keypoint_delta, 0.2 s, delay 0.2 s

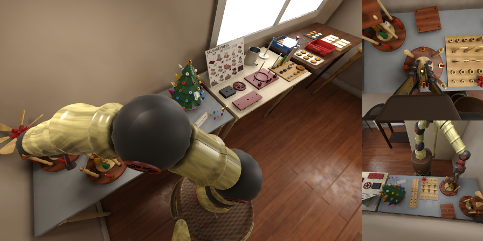R -457 613 234, -18 94 28, 85 0 53, 7. Base. Camera 1589, 0 84 55, 100 -1 0

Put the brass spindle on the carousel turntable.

R501503501506500502494500495 B500500500
